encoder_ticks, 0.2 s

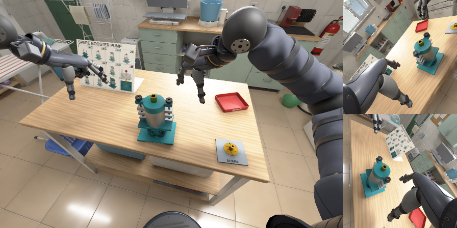R joints 84 42 -56 121 73 -93 46, 478 -111 311, 0 0 -100, 90 44 0, 96, tips 15 -12 123, 24 105 124, 6 106 125, -10 40 66, -22 39 59. L joints 75 54 -46 105 87 -86 2, 530 226 311, 0 0 -100, -72 69 0, 96, tips 15 12 123, 24 -105 124, 6 -106 125, -10 -40 66, -22 -39 59. Torso joints 756. Base. Head -6 48. Camera 129 -9 587, 67 -7 -74, -11 -99 0
3000,2532,1408,3426,2875,985,2571,96,15,-12,123,24,105,124,6,106,125,-10,40,66,-22,39,59,2902,2667,1527,3239,3042,1071,2073,96,15,12,123,24,-105,124,6,-106,125,-10,-40,66,-22,-39,59,756,0,0,2048,1976,2590

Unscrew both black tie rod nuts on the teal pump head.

3010,2497,1385,3417,2830,955,2656,86,15,-2,124,24,92,125,6,96,125,-10,41,66,-22,38,60,2901,2643,1530,3206,3076,1063,1991,86,15,2,124,24,-92,125,6,-96,125,-10,-40,66,-22,-38,60,756,0,0,2048,1977,2590
